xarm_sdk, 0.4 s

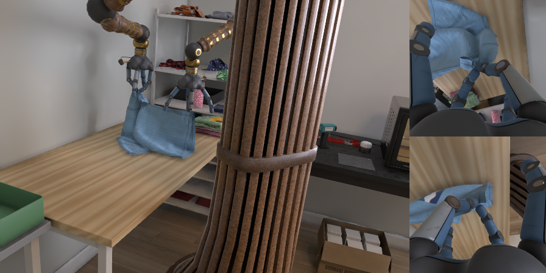R 475 -16 989, 0 0 -100, -92 40 0, 0, tips 0 -12 178, 115 0 177, 1 6 174, -116 0 177. L 703 152 1042, 0 0 -100, 58 81 0, 0, tips 0 11 177, 116 0 177, 0 -7 174, -128 0 172. Base. Camera -981 888 1427, 78 -54 -32, -54 -83 9
right.set_servo_cartesian([475.0, -15.5, 988.7, 179.8, -0.2, -113.7])
right.set_gripper_position(0)
right.move_thumb(0.0, -12.1, 177.5)
right.move_index(115.2, 0.0, 176.7)
right.move_middle(0.7, 5.7, 174.0)
right.move_ring(-115.7, 0.1, 176.9)
left.set_servo_cartesian([702.6, 151.9, 1042.3, 179.9, 0.0, 144.6])
left.set_gripper_position(0)
left.move_thumb(0.0, 10.8, 177.3)
left.move_index(115.6, 0.0, 177.1)
left.move_middle(0.2, -6.8, 174.3)
left.move_ring(-127.9, 0.0, 171.9)
base.move(0.0, 0.0, 0.0)

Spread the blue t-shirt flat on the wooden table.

right.set_servo_cartesian([496.0, -37.8, 951.4, 180.0, -0.1, -113.8])
right.move_thumb(0.0, 8.1, 164.2)
right.move_index(115.3, 0.0, 176.7)
right.move_middle(0.3, -17.6, 156.8)
right.move_ring(-115.3, 0.1, 177.1)
left.set_servo_cartesian([722.4, 126.5, 1017.4, 180.2, 0.1, 146.5])
left.move_thumb(0.0, -8.3, 164.3)
left.move_index(115.5, 0.0, 177.2)
left.move_middle(0.3, 16.6, 157.2)
left.move_ring(-129.3, 0.0, 171.2)
